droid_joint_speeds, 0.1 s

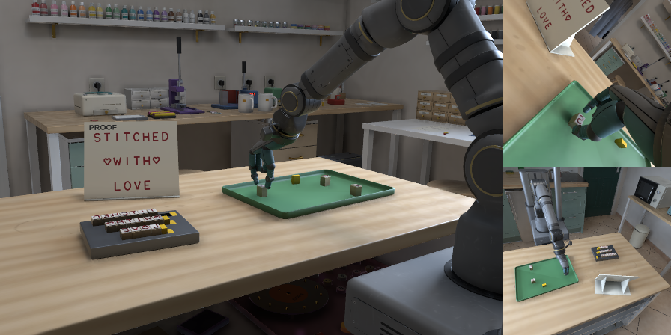R joints 1 28 6 99 -12 17 12, 582 49 37, -1 0 -100, 100 4 -1, 16, tips 12 19 105, 13 60 105, 5 36 62. Torso joints 447. Base. Camera -278 638 307, 82 -53 -22, -54 -84 1

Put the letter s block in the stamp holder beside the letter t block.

[-0.04, 0.06, -0.03, -0.02, -0.02, -0.03, 0.03, 0.80, 0.000, 0.000, 0.000, 0.000, 0.000, 0.000, 0.000, 0.000, 0.000, 0.000, 0.000, 0.000, 0.00]
